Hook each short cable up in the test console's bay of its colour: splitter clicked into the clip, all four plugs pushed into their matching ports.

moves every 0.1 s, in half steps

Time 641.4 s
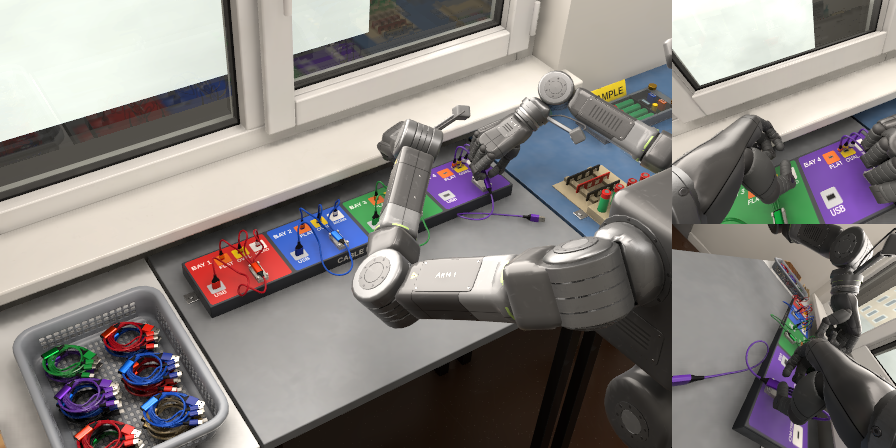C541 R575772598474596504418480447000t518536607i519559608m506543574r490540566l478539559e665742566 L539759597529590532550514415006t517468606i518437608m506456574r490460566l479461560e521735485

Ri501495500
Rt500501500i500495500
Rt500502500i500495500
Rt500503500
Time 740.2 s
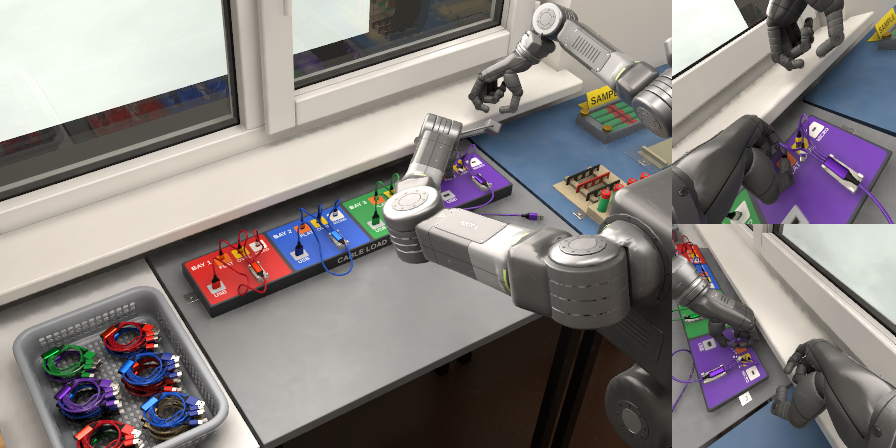C541 R583757632500594465409515539010t518530606i517564608m506543574r490540566l479539559e647712576 L558776611520597511511509401000t517465606i519449608m507455563r490457556l478458551e532721506

R500512480498506498500 L500490498502488498500t501488494i502511493
R502516476498508498500 L496490496504480496500t502488494
R501520470496510496500 L498492496503474494500
R501524468494512497500 L496496496503470492500
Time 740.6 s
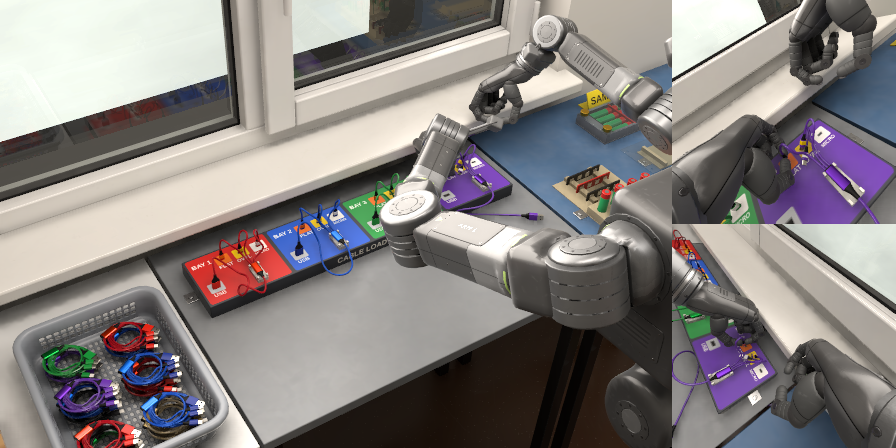C541 R583761627499593463412517544010t518530606i517564608m506543574r490540566l479539559e651720575 L557775611521596516526510404000t518465607i520449608m507455563r489457556l478458551e531722504

R499524468494512497500 L498496498503468492500
R499522470496512496500 L496496498505468493500e504508498
R499520472496512496500 L498498498505468493500
R502516476496510496500 L496498496503470494500
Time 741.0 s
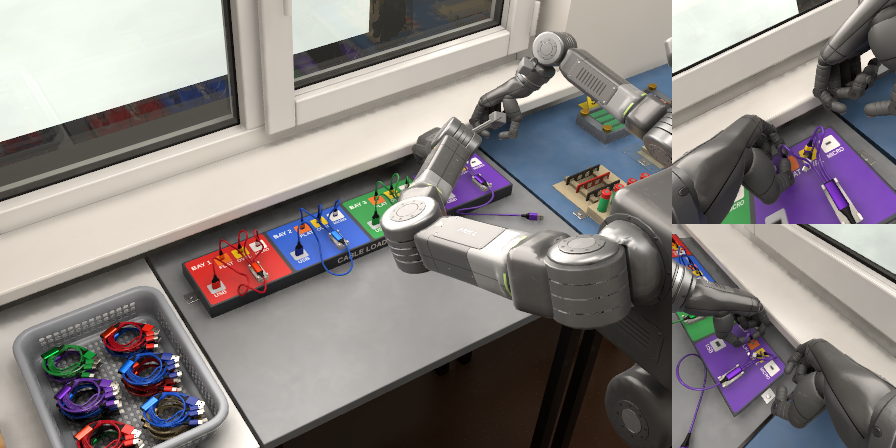C541 R583766621498591459417521551010t518530606i517564608m506543574r490540566l479539559e655728573 L556775612522595524548511413000t518465607i520449608m507455563r489457556l478458551e531724504

R502514480496506496500 L498498496503474494500
R500510484498504498500 L498498498503480494500
L500500498502488496500
R500498496500502500500
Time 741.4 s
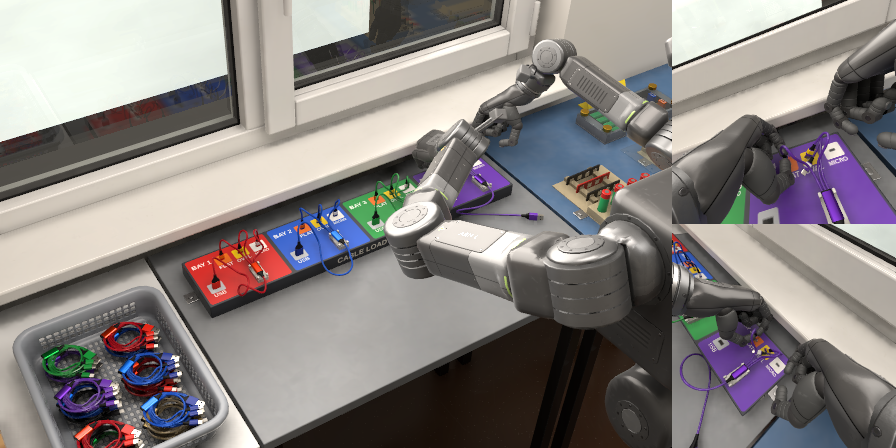C541 R583768619498591458418523553010t518530606i517564608m506543574r490540566l479539559e656731571 L556775612522594528559510420000t518465607i520449608m507455563r489457556l478458551e533727503

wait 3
L500496498
R500498498
L500494498
R500498498
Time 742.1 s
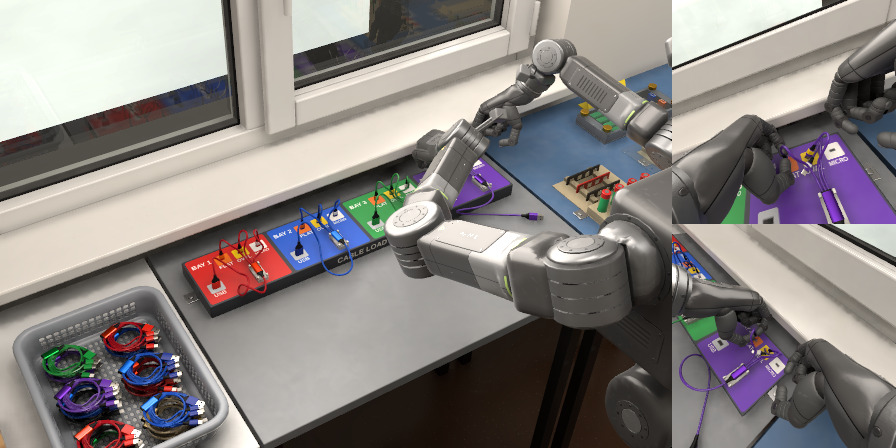C541 R583768619498591458419523553010t518530606i517564608m506543574r490540566l479539559e656731571 L556775612522594528559510420000t518465607i520449608m507455563r489457556l478458551e533727503

hold
hold
L498500496
L498502496
L498504496
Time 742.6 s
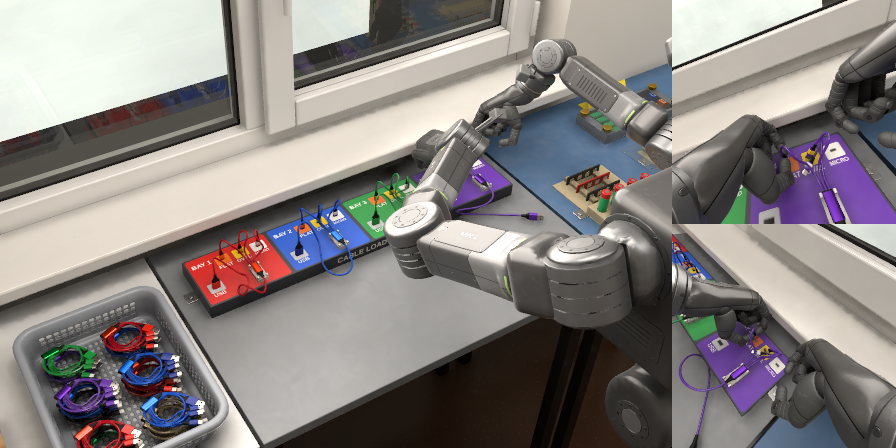C541 R583768619498591458419523553010t518530606i517564608m506543574r490540566l479539559e656731571 L556775612522594528559510420000t518465607i520449608m507455563r489457556l478458551e533727503

L500504498
hold
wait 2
L500498496
L500500496
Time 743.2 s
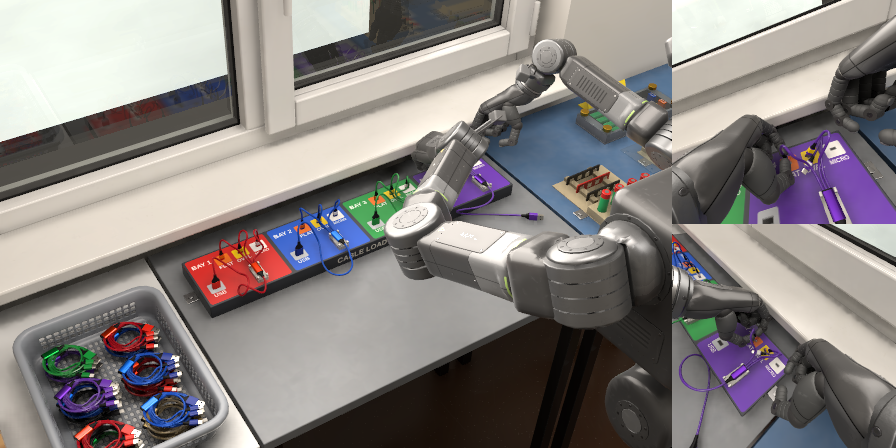C541 R583768619498591458419523553010t518530606i517564608m506543574r490540566l479539559e656731571 L556776612522594528559510420000t518465607i520449608m507455563r489457556l478458551e533727503

hold
L500500498
L500500498
hold
L500502498
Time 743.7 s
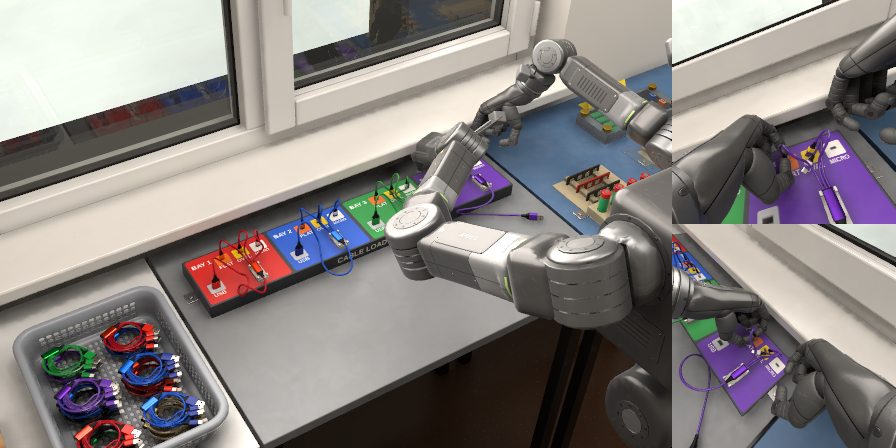C541 R583768619498591458419523553010t518530606i517564608m506543574r490540566l479539559e656731571 L556776611522594528559510420000t518465607i520449608m507455563r489457556l478458551e533728503

hold
L500498498
L500496498
hold
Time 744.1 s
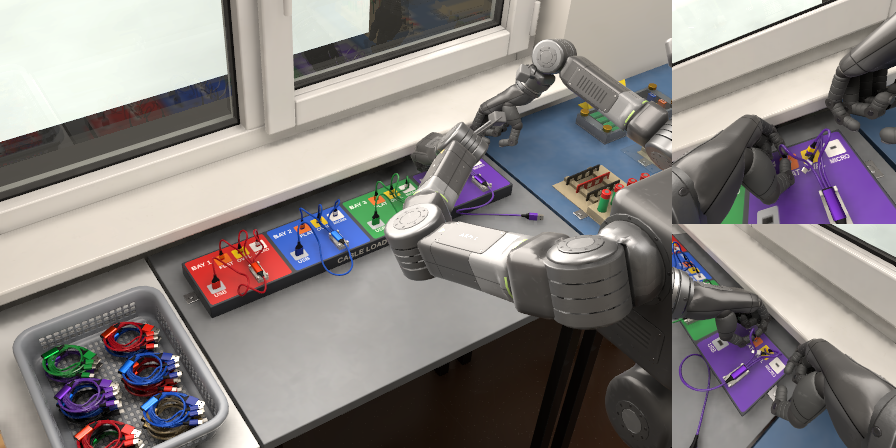C541 R583768619498591458419523553010t518530606i517564608m506543574r490540566l479539559e656731571 L556777611522594528559510420000t518465607i520449608m507455563r489457556l478458551e533728503

hold
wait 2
L500498498
hold
L500500498
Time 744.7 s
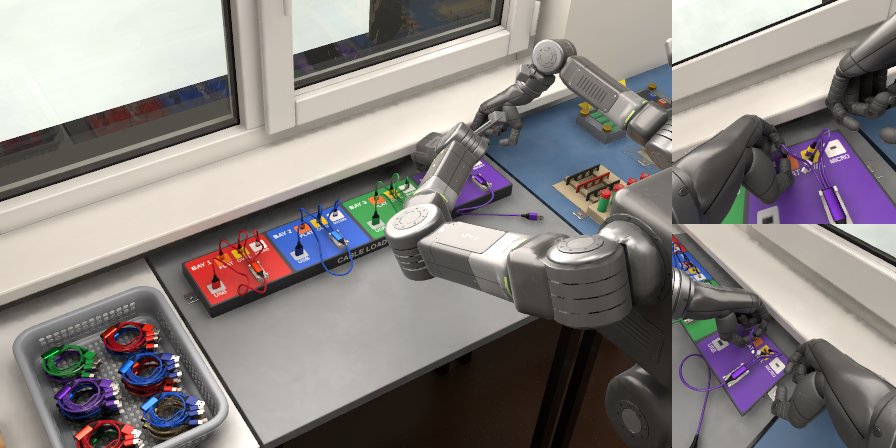C541 R583768619498591458419523553010t518530606i517564608m506543574r490540566l479539559e656731571 L556777611522594528559510420000t518465607i520449608m507455563r489457556l478458551e533728503

hold
L500502496
hold
Lt503488493r500500499
